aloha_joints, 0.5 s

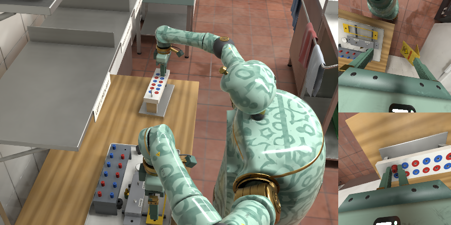R joints 84 79 -82 60 121 -102 20, 414 -661 125, 1 -1 -100, 11 99 -1, 18. L joints 157 53 -120 126 164 -109 98, 323 230 352, 0 1 -100, 0 100 1, 110. Torso joints 352. Base. Camera 233 870 1221, 7 -75 -66, -99 -11 2
[2.748, 0.928, -2.096, 2.204, 2.871, -1.895, 1.711, 1.00, 1.465, 1.371, -1.427, 1.055, 2.117, -1.786, 0.347, 0.16, 0.352, 0.000, 0.000, 0.000]

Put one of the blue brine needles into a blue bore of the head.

[2.748, 0.928, -2.096, 2.203, 2.870, -1.895, 1.710, 1.00, 1.534, 1.397, -1.395, 1.145, 2.153, -1.925, 0.478, 0.16, 0.352, 0.000, 0.000, 0.000]
